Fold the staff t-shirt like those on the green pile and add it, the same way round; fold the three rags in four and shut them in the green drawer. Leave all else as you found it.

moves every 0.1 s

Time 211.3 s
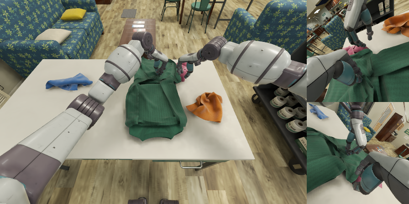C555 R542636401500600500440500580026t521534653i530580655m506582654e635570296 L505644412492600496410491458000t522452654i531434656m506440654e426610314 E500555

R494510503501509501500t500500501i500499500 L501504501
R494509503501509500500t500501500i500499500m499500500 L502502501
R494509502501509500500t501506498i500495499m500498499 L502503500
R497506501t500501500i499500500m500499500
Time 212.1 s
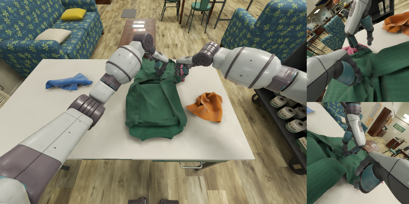C555 R539640402499600502454498589016t522541652i530576654m506580654e633574296 L506646413492600496410491458000t522452654i531434656m506440654e427610314 E500555

Lt502480493i498515494
Rt500498501 Lt501488495i499508496m500498499
Lt500502498i500493500m500488500
Lt500511499i500494498m500486500
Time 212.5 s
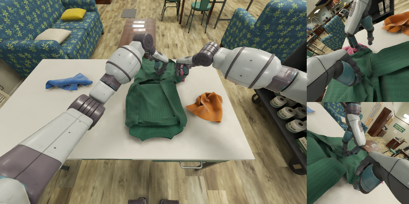C555 R539641402499600502453498588022t521537653i530579654m506579655e633574296 L506646412492600496410491458000t521451653i530432655m506437653e427610314 E500555

Lt500513500i499488499m500487500
Lt500512500i500490499m500489501
Lt500505500i500493500
Lt500501500m500496501
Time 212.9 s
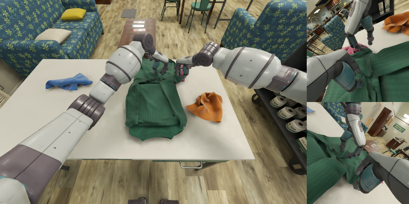C555 R539641402499600502453498588022t521537653i530579654m506579655e633574296 L506646412492600496410491458022t521464653i530421654m506422654e427610314 E500555

hold
hold
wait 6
R498504502 L501490500
R496509503 L501479500
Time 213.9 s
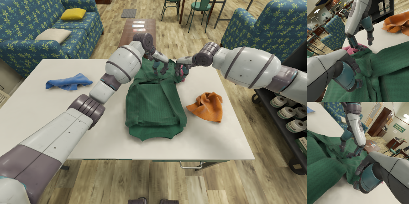C555 R539641402499600502454498589022t521537653i530579654m506579655e633574296 L506645412492600496410491458023t521464653i530421654m506421654e427610314 E500555

R494513503 L500468499
R493514503 L496464496500499499500
R494511503 L487466489501499498500
R497507502 L477473481501499497500
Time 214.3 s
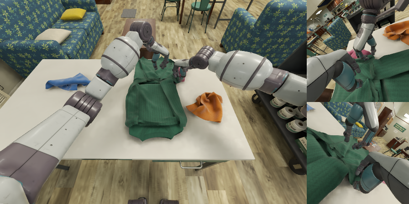C555 R537646404499600502453498588022t521537653i530579654m506579655e630577298 L503630410493600498410493457023t521464653i530421654m506421654e423607315 E500555

R499505500 L471481474500499498500
R499503500 L469485472500499498500
R500502500 L469490472500499498500
R500502501 L469492471500499498500
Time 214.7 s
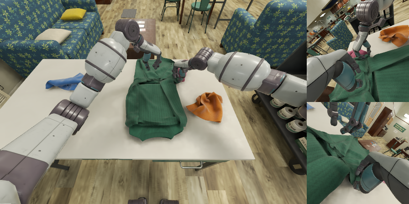C555 R536648404499600502453498588022t521537653i530579654m506579655e630578298 L491623399497600499410497456023t521464653i530421654m506421654e410612308 E500555

R500503501 L470493470500499498500
R499502500 L470495470500499498500
R499502499 L470497468499499498500
R500502500 L471499467499499498500
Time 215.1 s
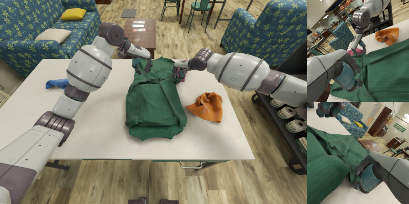C555 R536649404499600502453498588022t521537653i530579654m506579655e629578298 L478620386500600500411500454023t521464653i530421654m506421654e396617297 E500555

R500502500e500497501 L473500466500499498500
R500502500 L474501465500499498500
L475501464500499498500
R500503500 L476503464500499498500
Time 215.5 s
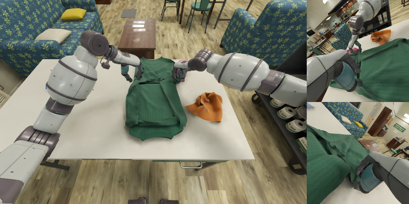C555 R536650404499600502454498589022t521537653i530579654m506579655e629578298 L467620372503600502412503452023t521464653i530421654m506421654e383621283 E500555

L477502464
R500502500 L477503463500499498500
L478503463
R500502500 L480504462500500498500
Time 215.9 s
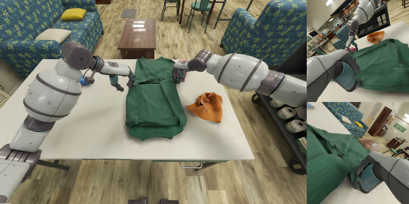C555 R536651404499600502453498588022t521537653i530579654m506579655e629578298 L458621356505600503413506451023t521464653i530421654m506421654e371623267 E500555

R500501500 L482504466500500498500e480502462
L485505470500499499500
L489504478
L493503485500500500500
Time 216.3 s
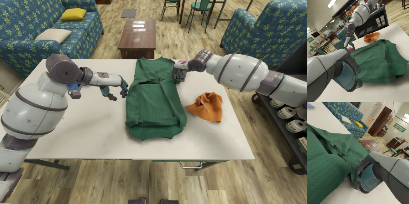C555 R536651404499600502453498588022t521537653i530579654m506579655e629578298 L451623343507600505414508450023t521464653i530421654m506421654e364623252 E500555

L497501493
L499500498
hold
hold
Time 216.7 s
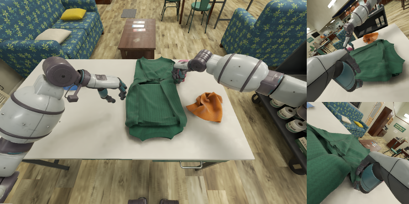C555 R536651404499600502454498589022t521537653i530579654m506579655e629578298 L450623341507600505413508451023t521464653i530421654m506421654e362623250 E500555

hold
R500502500
R500503500m499500499
R500503500
R500503500
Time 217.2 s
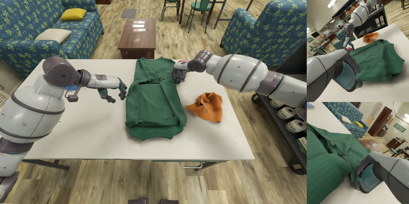C555 R536652404499600502453498588022t521537653i530579654m505579654e629579298 L450623341507600504413508451023t521464653i530421654m506421654e362623250 E500555

R500503500
Rm500501501
Ri501500501
R501503500
Rm501501501
Rt500502500i500498500m500500501
Rt500506500i500495500m500496501
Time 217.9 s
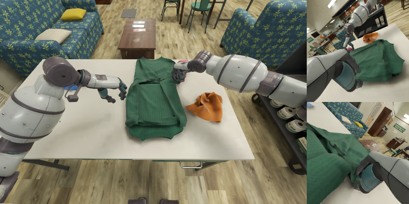C555 R536652405499600503453497588021t521537653i530579655m506579654e629579298 L451623341507600504413508451023t521464653i530421654m506421654e362623250 E500555

R501504499i500494500
R501503498t500505500i500494500m500495500
Rt500505500i500493500m500495500
R501504498t500505500i500493499m500495500
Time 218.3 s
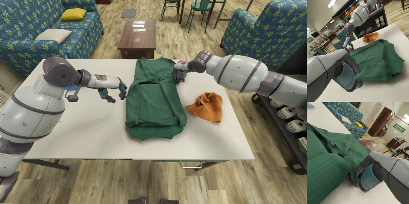C555 R536652404499600503454497588009t522543653i530572655m506573654e629579298 L451623341507600504413508451023t521464653i530421654m506421654e362623250 E500555

Rt500505499i500493499m500496500
R501503498t500505499i500493499m500496500
R501503498t500505500m500496501
R502503498i500494500m500496501
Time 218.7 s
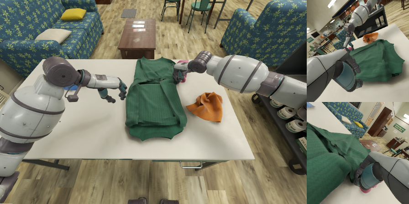C555 R537652404499600503454497589000t522546654i530566655m506568654e630579298 L451623341507600504413508451023t521464653i530421654m506421654e362623250 E500555

Rt500506499i500499499m500495500
Rt500502499i499499499m500494500
Rt500505499i499497499m500499500
Rt500511497i499492498m500499499
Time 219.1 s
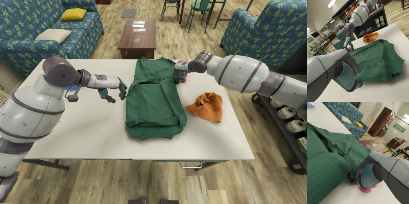C555 R537652403499600503453497588000t522547654i530566655m506563655e630579298 L451623341507600504413508451023t521464653i530421654m506421654e362623250 E500555

Rt501517495i499488497m500498498
Rt502521493i499486495m501496498
Rt502521493m501495498
Ri500486495
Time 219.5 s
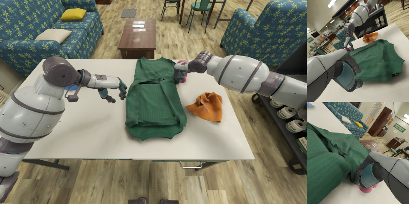C555 R537652403499600502454497588000t521548654i529565656m506564654e630579298 L451623341507600504413508451023t521464653i530421654m506421654e362623250 E500555

hold
hold
Rt503521493
Rt503521493
Ri498488495
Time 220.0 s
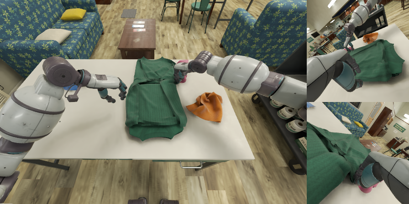C555 R537652403499600502454497589000t520548654i531563655m506564654e630579298 L451623341507600504413508451023t521464653i530421654m506421654e362623250 E500555

R500500500
R500495500
R500488501m500494497
R499478502
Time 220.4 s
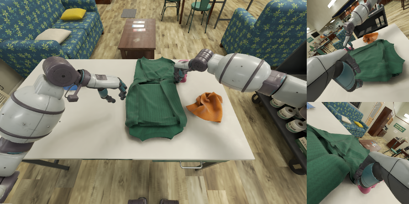C555 R537648403499600502454498589000t520549654i531563655m506564654e630578297 L450623341507600504413508451023t521464653i530421654m506421654e362623250 E500555

R498471503500499500500
R498468505500496500500
R497468506500493501500
R497469508501491501500e501483506
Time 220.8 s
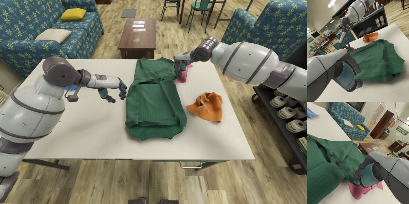C555 R536635405498600503447497585000t520550654i530561654m506565654e631573299 L451623341507600504413508451023t521464653i530421654m506421654e362623250 E500555

R497470509501490501500
R497470511501489501500
R496471512500489501500
R495470514501489501500
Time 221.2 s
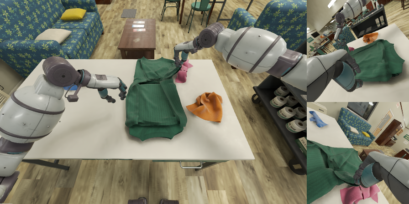C555 R534621410496600504434495575000t520550654i530561654m506565654e630567302 L450623341507600504413508451023t521464653i530421654m506421654e362623250 E500555

R494472515501489501500
R494473516501490501500
R495473517500490501500
R495477516500491501500
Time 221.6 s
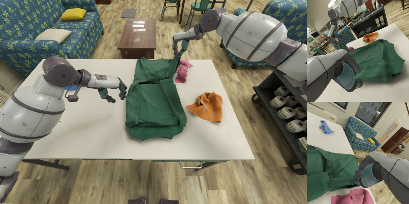C555 R531610417494600504423493564000t520550654i530561654m506565654e625564308 L451623341507600504413508451023t521464653i530421654m506421654e362623250 E500555

R495480516501492501500e487492513
R496486512501494501500
R498490508500496500500
R498494504500498500500
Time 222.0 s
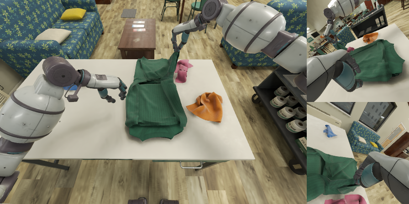C555 R530604421493600505418492557000t520550654i530561654m506565654e620561312 L451623341507600504413508451023t521464653i530421654m506421654e362623250 E500555

hold
hold
hold
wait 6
R492502501500498499500
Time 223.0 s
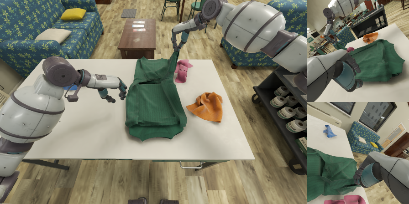C555 R529604422493600505418492557000t520550654i530561654m506565654e619561313 L450623341507600504413508451023t521464653i530421654m506421654e362623250 E500555

R483503501499496498500
R473506501498495497500
R468508502498494496500
R466511501498494496500e472498518
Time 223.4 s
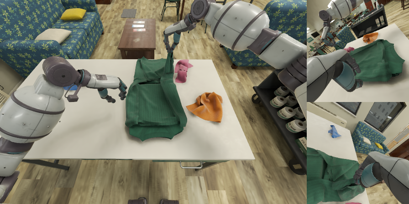C555 R518607422497600502414497550000t520550654i530561654m506565654e611562318 L451623341507600504413508451023t521464653i530421654m506421654e362623250 E500555

R467513501498495496500e473498516
R469515500498497497500e475501513
R471519499499499498500
R472520500500500498500
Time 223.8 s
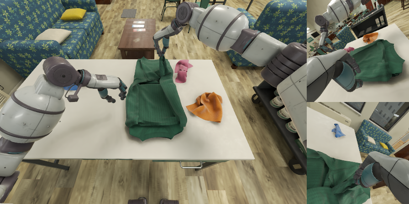C555 R507613422501600499412501547000t520550654i530561654m506565654e601563324 L451623341507600504413508451023t521464653i530421654m506421654e362623250 E500555

R473523500499500498500
R474524500
R475525499500500499500
R475524499500500498500
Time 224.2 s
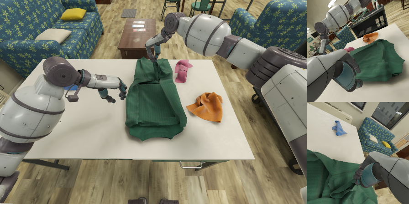C555 R494625422504600498412505547000t520550654i530561654m506565654e591567327 L451623341507600504413508451023t521464653i530421654m506421654e362623250 E500555

R474523500499500498500e477505507
R474523500499500498500
R474523500499500498500
R476521500500500498500
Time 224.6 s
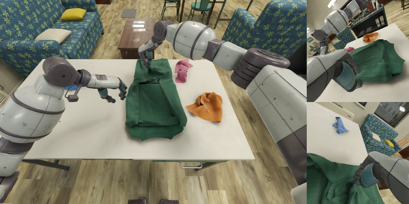C555 R483634422507600496412508547000t520550654i530561654m506565654e581570330 L451623341507600504413508451023t521464653i530421654m506421654e362623250 E500555

R480519500500500498500
R486515499
R490510499500500499500
R496505500
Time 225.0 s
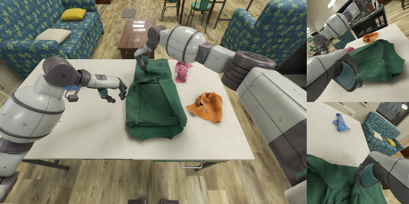C555 R477640421509599495412510547000t520550654i530561654m506565654e573573331 L450623341507600504413508451023t521464653i530421654m506421654e362623250 E500555

hold
hold
hold
R499500501
R496500503
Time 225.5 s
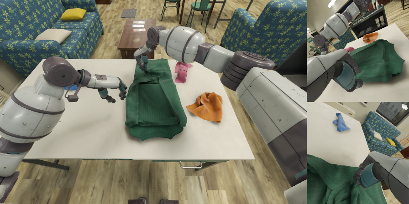C555 R477640422509599495412510547000t520550654i530561654m506565654e573573331 L450623341507600504413508451023t521464653i530421654m506421654e362623250 E500555

R492502506
R489504510
R488506513
R488507513
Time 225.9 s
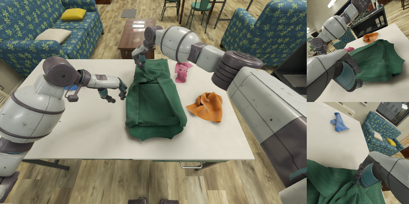C555 R472642426509599495412510547000t520550654i530561654m506565654e565573333 L451623341507600504413508451023t521464653i530421654m506421654e362623250 E500555

R491508511
R494507507
R496505505
hold
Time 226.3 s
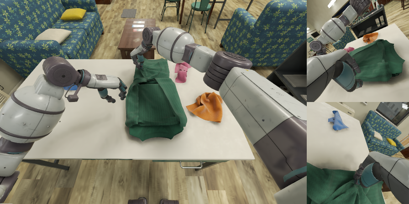C555 R470645429509599495412510547000t520550654i530561654m506565654e558574333 L450623341507600504413508451023t521464653i530421654m506421654e362623250 E500555

hold
hold
R500501500
hold
Rt503511496i499496498m500499499
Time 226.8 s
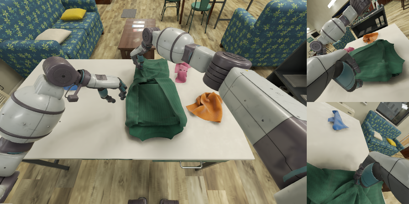C555 R470645429509599495412510547000t520550654i530561654m506565654e557574333 L450623341507600504413508451023t521464653i530421654m506421654e362623250 E500555

Rt502497499i500509501m500508500
Rt502489500i501517502m500512500
Rt502486500i500515500m501514500
Rt500488500i500512500
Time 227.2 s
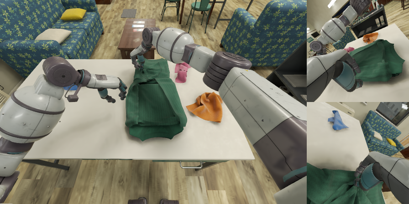C555 R470645429509599495412510547012t522542653i531575656m506576654e558574333 L450623341507600504413508451023t521464653i530421654m506421654e362623250 E500555

Ri499504499m500504500
Rt500498500
hold
hold
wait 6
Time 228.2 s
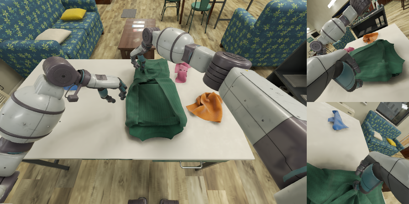C555 R470645429509599495412510547022t522536653i530579655m506580654e558574333 L451623341507600504413508451023t521464653i530421654m506421654e362623250 E500555

R499489500e503491502
R499478500
R501465499500500501500
R504462494500501501500
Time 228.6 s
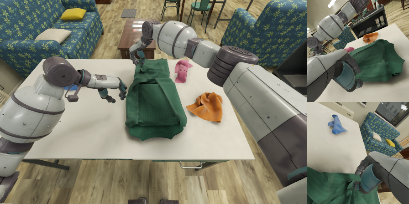C555 R470634429508600496412510547022t522536653i530579655m506580654e560570334 L451623341507600504413508451023t521464653i530421654m506421654e362623250 E500555

R514465485501501502500
R523474475501501503500e552492493
R530484469e557495488
R531486467500500502500e554497485
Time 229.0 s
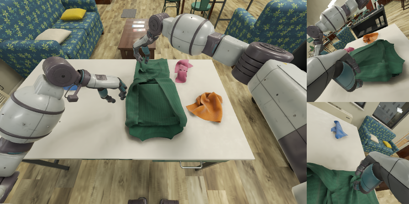C555 R479624418506600498413506549022t522537653i530579655m506580654e580565331 L450623341507600504413508451023t521464653i530421654m506421654e362623250 E500555

R530489466500500502500e551499483
R529491466500501502500e548499481
R530494466499501502500e545500479
R531494466499500502500e543500478
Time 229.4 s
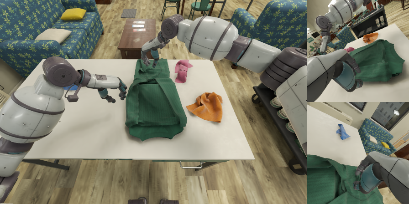C555 R492620404503600499413503550022t522537653i530579655m506580654e601565323 L451623341507600504413509451023t521464653i530421654m506421654e362623250 E500555

R531495465499500502500e542500476
R531497465500501502500e541500475
R531497466e540499473
R531500465499500501500e538499471
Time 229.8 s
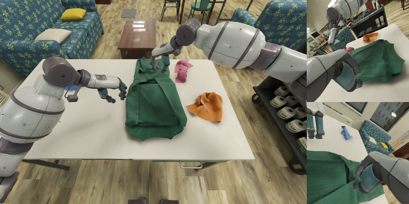C555 R505618389501600501414500550022t522537653i530579655m506580654e619565312 L450623341507600504413508451023t521464653i530421654m506421654e362623250 E500555

R530499465500500502500e537499469
R530500465500500502500e536499467
R530502465500500502500e534498467
R530500466
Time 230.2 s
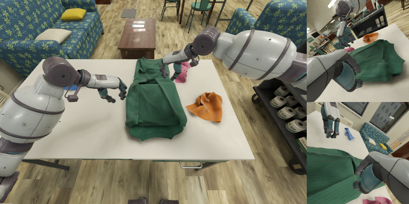C555 R518618374498600502414497551022t522537653i530579655m506580654e635564298 L450623341507600504413508451023t521464653i530421654m506421654e362622250 E500555

R530502465500500502500
R530501465
R530502465500500502500
R530503465
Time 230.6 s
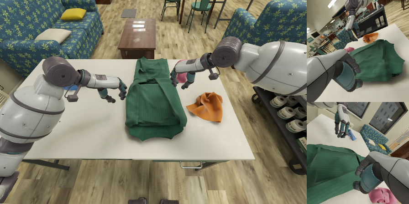C555 R531618359495600504414494551022t522537653i530579655m506580654e648562282 L450623341507600504413509451023t521464653i530421654m506421654e362623250 E500555

R530504465500500501500
R529504466500499502500
R526505469e520487461
R522505474500500501500e516488466
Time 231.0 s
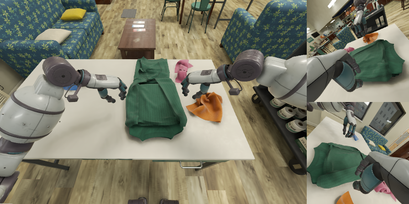C555 R542620347493600504414492550022t522537653i530579655m506580654e658558263 L450623341507600504413508451023t521464653i530421654m506421654e362623250 E500555

R516504480e511490475
R511504486
R506502494
hold
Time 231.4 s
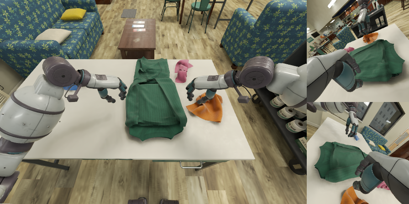C555 R547622340493600504414491550022t522537653i530579655m506580654e662555255 L450623341507600504413508451023t521464653i530421654m506421654e362623250 E500555

hold
hold
R494500498500498500500 L507500498499502500500
R487500495499495498500 L515500496499505502500
